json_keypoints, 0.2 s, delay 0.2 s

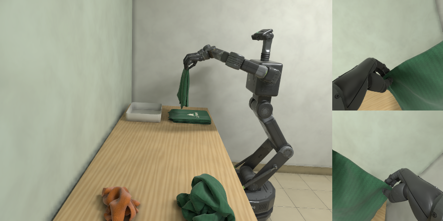R 574 -201 440, 40 10 -91, 91 -1 41, 2, tips 19 43 123, 25 59 126, 5 59 127, -13 51 122, -28 52 109. L 576 26 440, 40 -11 -91, -91 0 -41, 1, tips 19 -43 122, 23 -61 126, 3 -58 125, -13 -53 122, -28 -53 109. Base. Camera 682 1953 678, 2 -96 -29, -100 -4 5
{"right": {"points": [525.6, -213.6, 549.0, 564.4, -201.0, 435.6, 584.0, -201.3, 444.4], "thumb": [19.5, 42.5, 122.6], "index": [25.0, 59.4, 126.4], "middle": [5.1, 58.6, 126.6], "ring": [-12.9, 51.1, 121.9], "little": [-27.7, 52.1, 109.3]}, "left": {"points": [527.4, 39.0, 549.2, 566.1, 26.4, 435.8, 585.4, 26.3, 444.4], "thumb": [19.2, -43.3, 121.9], "index": [22.8, -60.9, 126.4], "middle": [2.8, -58.0, 125.5], "ring": [-13.0, -53.0, 122.2], "little": [-27.8, -52.9, 108.9]}, "base": [0.0, 0.0, 0.000]}

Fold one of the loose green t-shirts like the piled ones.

{"right": {"points": [484.9, -200.6, 555.0, 520.4, -188.1, 440.6, 538.9, -188.3, 448.1], "thumb": [20.5, 74.1, 104.4], "index": [19.1, 35.1, 115.4], "middle": [4.7, 45.5, 120.0], "ring": [-12.8, 50.5, 121.6], "little": [-27.6, 52.0, 109.3]}, "left": {"points": [486.5, 51.7, 555.0, 521.5, 39.5, 440.4, 540.1, 39.4, 447.9], "thumb": [19.8, -72.6, 105.4], "index": [19.4, -37.1, 116.4], "middle": [4.2, -46.1, 119.7], "ring": [-12.5, -51.8, 122.0]}, "base": [0.1, 0.2, 0.000]}
